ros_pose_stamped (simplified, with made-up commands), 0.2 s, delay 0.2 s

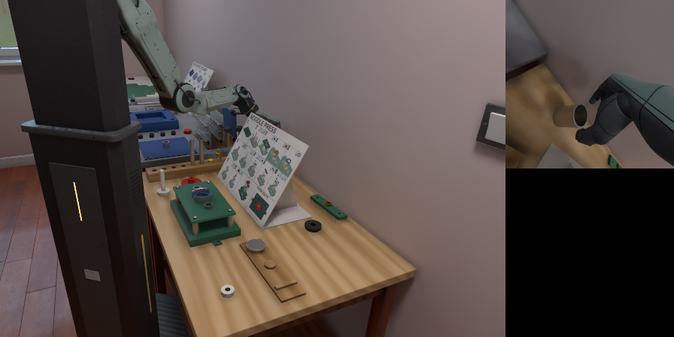R 608 -335 858, -31 -28 -91, 67 -74 0, 45, tips 19 12 149, 19 99 150, 8 53 89, -13 49 80. Base. Camera -835 -603 1397, 89 21 -40, 24 -97 3
pose: {position: {x: 0.6083, y: -0.3348, z: 0.8581}, orientation: {x: 0.911, y: 0.351, z: -0.202, w: 0.076}}
gripper: {position: 0.0450}
thumb: {thumb_x: 0.0192, thumb_y: 0.0120, thumb_z: 0.1488}
index: {index_x: 0.0190, index_y: 0.0993, index_z: 0.1504}
middle: {middle_x: 0.0082, middle_y: 0.0529, middle_z: 0.0892}
ring: {ring_x: -0.0133, ring_y: 0.0489, ring_z: 0.0796}
base: {forward: 0.0000, left: 0.0000, turn_left: 0.000}

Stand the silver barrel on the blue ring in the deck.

pose: {position: {x: 0.6099, y: -0.3340, z: 0.8299}, orientation: {x: 0.911, y: 0.351, z: -0.202, w: 0.077}}
gripper: {position: 0.0449}
index: {index_x: 0.0190, index_y: 0.1000, index_z: 0.1504}
middle: {middle_x: 0.0082, middle_y: 0.0529, middle_z: 0.0893}
ring: {ring_x: -0.0133, ring_y: 0.0490, ring_z: 0.0793}
